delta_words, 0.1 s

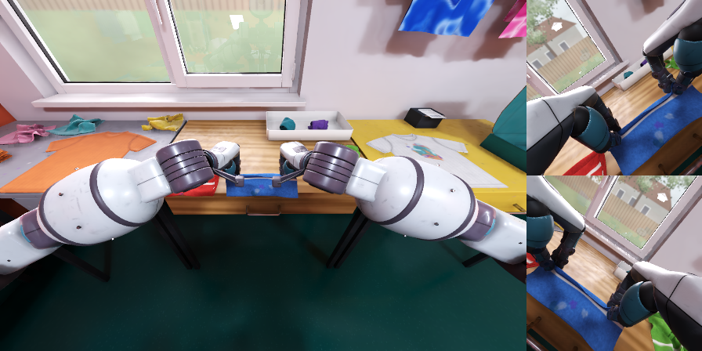R 75 382 437, -6 94 33, -15 -34 93, 0, tips 22 47 154, 30 65 156, 6 63 154. L -96 382 437, 5 94 33, -16 33 -93, 0, tips 21 -46 154, 30 -62 155, 5 -59 154. Base. Head 0 42. Camera 1220, 0 67 74, 100 0 0

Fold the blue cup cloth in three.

R left 1 down 1 away 11 tipnear 9 tipright 1t501513496i499489496m500497499 L down 1 away 12 tipnear 9 tipleft 1 open 1t501488497i499508497m500502499 B500500500
